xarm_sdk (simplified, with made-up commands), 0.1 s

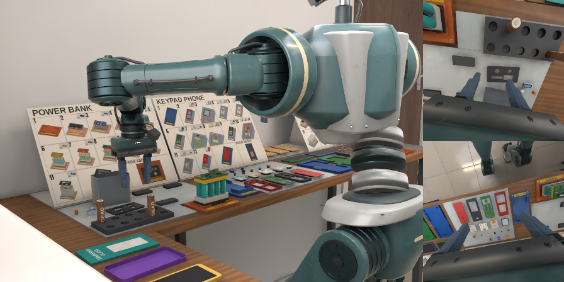R 347 -140 217, 0 0 -100, 0 100 0, 110. L 460 295 77, 0 0 -100, 12 99 0, 57. Base. Camera -625 949 402, 75 -64 -17, -65 -76 -2
right.set_servo_cartesian([346.8, -140.3, 216.7, 180.0, 0.0, -180.0])
right.set_gripper_position(850)
left.set_servo_cartesian([460.3, 294.6, 76.5, -179.7, -0.3, 173.3])
left.set_gripper_position(437)
base.move(0.0, 0.0, 0.0)

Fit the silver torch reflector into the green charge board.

right.set_servo_cartesian([346.9, -140.0, 216.7, 180.0, 0.0, -180.0])
left.set_servo_cartesian([487.1, 338.3, 59.3, -179.9, -0.2, 171.9])
left.set_gripper_position(410)
base.move(0.1, 0.0, 0.0)
